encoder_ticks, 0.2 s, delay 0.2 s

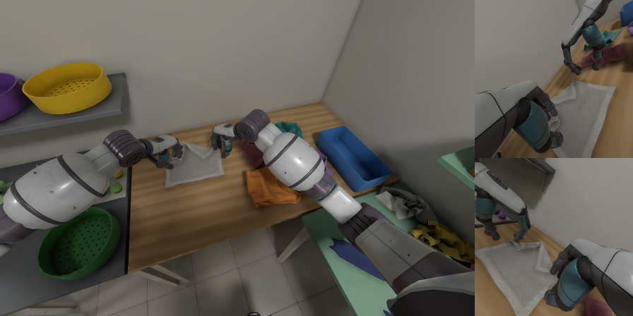R joints 45 25 -38 105 37 -69 18, 687 -1 92, -1 19 -98, 87 48 8, 36, tips 22 30 153, 29 86 155, 5 86 155. L joints 50 53 -50 115 37 -57 29, 658 195 91, 9 0 -100, -90 42 -9, 36, tips 21 -30 153, 29 -87 155, 6 -86 154. Torso joints 526. Base. Head -7 51. Camera 156 -10 695, 62 -8 -78, -12 -99 0
2563,2329,1620,3241,2465,1266,2250,36,22,30,153,29,86,155,5,86,155,2613,2650,1478,3353,2473,1399,2381,36,21,-30,153,29,-87,155,6,-86,154,526,0,0,2048,1969,2631

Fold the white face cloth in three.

2580,2349,1560,3260,2507,1249,2134,36,22,30,153,29,86,155,5,86,155,2608,2715,1455,3349,2617,1483,2225,36,21,-29,153,29,-87,155,6,-87,154,526,0,0,2048,1968,2631
